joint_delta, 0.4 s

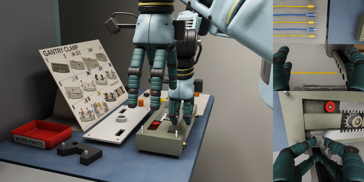R joints 101 -11 -99 88 -77 92 6, 325 99 88, 0 -22 -98, 1 -98 22, 9, tips 19 -11 130, 19 14 131, -19 4 130, -19 -5 130. L joints 125 89 -93 123 -71 115 -52, 330 366 238, 0 0 -100, 0 -100 0, 112, tips 19 66 131, 19 -66 131, -19 -66 131, -19 66 131. Torso joints 682. Base. Camera 200 834 370, 32 -91 -26, -94 -33 0

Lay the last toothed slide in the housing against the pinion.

R491504490509487483505491t500528483i501457466m500461465r500539465 L500501500500500500500500 B500500500
